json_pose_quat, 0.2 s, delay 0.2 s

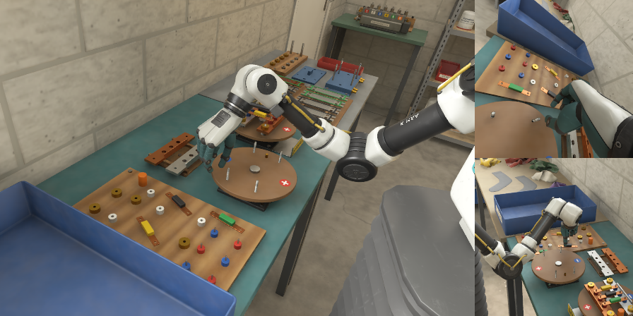R 491 -259 91, 0 0 -100, 64 77 0, 10, tips 16 28 124, 16 63 124, 6 44 73, -10 41 66, -21 39 59. Base. Camera 401 437 598, 5 -83 -56, -98 -14 12
{"arm": {"position": [0.491, -0.259, 0.091], "rotation": [0.002, 0.338, 0.941, -0.001], "gripper": 0.010, "thumb": [0.016, 0.028, 0.124], "index": [0.016, 0.063, 0.124], "middle": [0.006, 0.044, 0.073], "ring": [-0.010, 0.041, 0.066], "little": [-0.021, 0.039, 0.059]}, "base": [0.000, 0.000, 0.000]}

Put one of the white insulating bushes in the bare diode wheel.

{"arm": {"position": [0.494, -0.168, 0.059], "rotation": [0.001, 0.238, 0.971, 0.000], "gripper": 0.014, "thumb": [0.015, 0.026, 0.125], "index": [0.015, 0.067, 0.126], "ring": [-0.010, 0.040, 0.067], "little": [-0.021, 0.039, 0.060]}}
